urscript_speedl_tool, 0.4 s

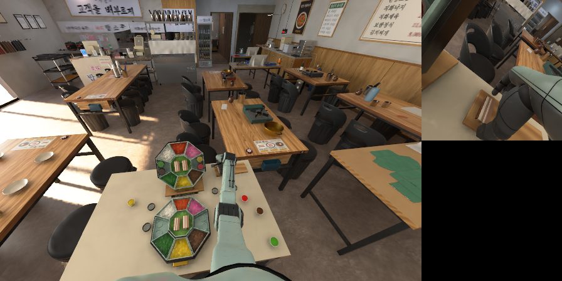R 67 841 679, 0 100 -1, -18 1 98, 51, tips 19 8 149, 19 104 150, 8 52 89, -14 48 80. Base. Head 38 40. Camera 1684, 0 64 77, 100 0 0

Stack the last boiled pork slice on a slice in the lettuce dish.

speedl(in_tool([0.000, 0.000, 0.028, 0.00, 0.00, 0.00]), a=5)
rq_move(184)
set_thumb([0.000, 0.019, -0.001])
set_index([0.000, -0.024, 0.000])
set_middle([0.000, 0.000, 0.000])
set_ring([0.000, 0.000, 0.000])
set_base([0.000, 0.000, 0.000])
set_head([0.00, 0.00])
